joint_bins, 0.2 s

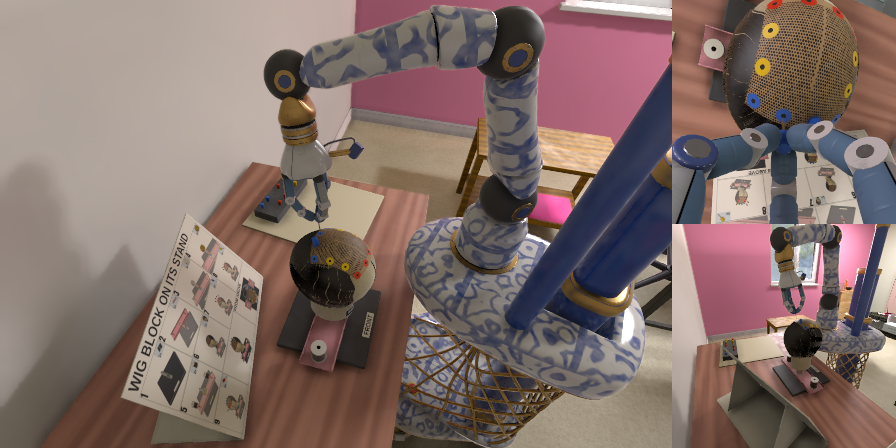R joints -50 16 -15 90 16 84 -64, 352 290 337, -25 8 -97, -9 99 10, 5, tips 0 -11 146, 9 6 146, -9 5 146. Torso joints 517. Base. Camera 51 697 823, 37 -59 -71, -84 -55 2

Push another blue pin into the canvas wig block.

128 128 128 131 128 124 127 26 128 128 128 128 128 128 128 128 128 128 128 128 128
